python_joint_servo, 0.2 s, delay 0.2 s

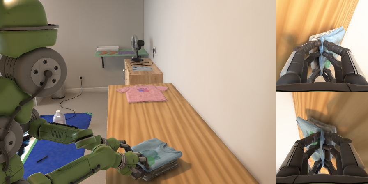R joints -22 -44 34 96 158 40 8, 446 -79 61, 76 19 -62, -61 -9 -79, 2, tips 19 -8 146, 18 10 144, -18 8 145, -18 -10 146. L joints -49 -28 16 102 115 72 47, 429 35 61, 79 4 -61, 61 9 79, 0, tips 17 9 145, 18 -8 144, -18 -9 146, -18 7 147. Torso joints 782. Base. Camera 54 -752 688, 45 83 -34, 88 -48 -1
right.servo_j([-0.388, -0.776, 0.590, 1.679, 2.757, 0.699, 0.137])
right.gripper.move(0.002)
right.move_thumb(0.019, -0.008, 0.146)
right.move_index(0.018, 0.010, 0.144)
right.move_middle(-0.018, 0.008, 0.145)
right.move_ring(-0.018, -0.010, 0.146)
left.servo_j([-0.854, -0.485, 0.285, 1.783, 2.001, 1.260, 0.827])
left.gripper.move(0.000)
left.move_thumb(0.017, 0.009, 0.145)
left.move_index(0.018, -0.008, 0.144)
left.move_middle(-0.018, -0.009, 0.146)
left.move_ring(-0.018, 0.007, 0.147)
torso.move(0.782)
base.move(0.000, 0.000, 0.000)

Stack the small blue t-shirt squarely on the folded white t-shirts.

right.servo_j([-0.396, -0.787, 0.582, 1.686, 2.748, 0.688, 0.157])
right.gripper.move(0.000)
right.move_thumb(0.019, 0.012, 0.136)
right.move_index(0.018, -0.013, 0.132)
right.move_middle(-0.018, -0.018, 0.130)
right.move_ring(-0.018, 0.018, 0.131)
left.servo_j([-0.872, -0.493, 0.281, 1.786, 1.988, 1.268, 0.845])
left.move_thumb(0.018, -0.007, 0.136)
left.move_index(0.018, 0.014, 0.132)
left.move_middle(-0.018, 0.019, 0.130)
left.move_ring(-0.018, -0.023, 0.128)
